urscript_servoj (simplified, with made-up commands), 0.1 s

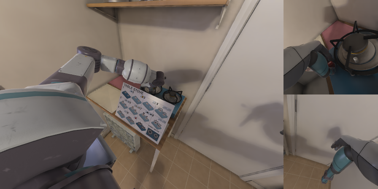R joints 86 64 -81 115 -126 68 -124, 672 -287 244, 0 0 -100, 100 0 0, 119, tips 21 -14 152, 30 130 154, 6 130 154. L joints 94 63 -108 103 60 -99 139, 587 494 100, -4 0 -100, 10 -100 0, 26, tips 22 -34 153, 30 -80 154, 6 -81 154. Torso joints 561. Base. Head 45 42. Camera 96 59 688, 53 53 -67, 71 -71 0
right: servoj([1.5086, 1.1169, -1.4190, 2.0043, -2.1964, 1.1807, -2.1558])
right: rq_move(0)
right: set_thumb([0.021, -0.014, 0.152])
right: set_index([0.030, 0.130, 0.154])
right: set_middle([0.006, 0.130, 0.154])
left: servoj([1.6418, 1.1018, -1.8833, 1.7958, 1.0437, -1.7232, 2.4213])
left: rq_move(199)
left: set_thumb([0.022, -0.034, 0.153])
left: set_index([0.030, -0.080, 0.154])
left: set_middle([0.006, -0.081, 0.154])
set_torso([0.561])
set_base([0.000, 0.000, 0.0000])
set_head([0.7854, 0.7337])

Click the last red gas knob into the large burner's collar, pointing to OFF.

right: servoj([1.5089, 1.1187, -1.4185, 2.0065, -2.1965, 1.1806, -2.1553])
right: set_middle([0.006, 0.130, 0.155])
left: servoj([1.6588, 1.1119, -1.8691, 1.8144, 1.0528, -1.7497, 2.4122])
left: rq_move(201)
left: set_thumb([0.022, -0.035, 0.153])
left: set_index([0.030, -0.079, 0.154])
left: set_middle([0.006, -0.082, 0.154])
set_base([0.000, 0.000, -0.0003])
